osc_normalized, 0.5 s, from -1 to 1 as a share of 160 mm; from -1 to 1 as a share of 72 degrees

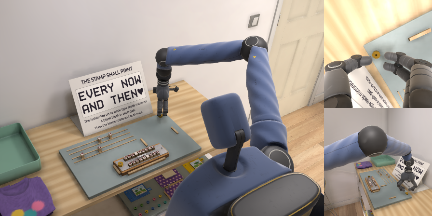R 857 -296 62, -1 1 -100, -88 48 1, 27, tips 0 -25 159, 15 24 160, -15 24 160. Base. Camera -498 650 1310, 66 -46 -60, -54 -84 6

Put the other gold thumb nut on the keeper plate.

[0.010, -0.011, -0.049, 0.000, 0.000, 0.000, 0.64, 0.000, 0.000, 0.000, 0.000, 0.000, 0.000, 0.000, 0.000, 0.000, 0.000, 0.000, 0.000]
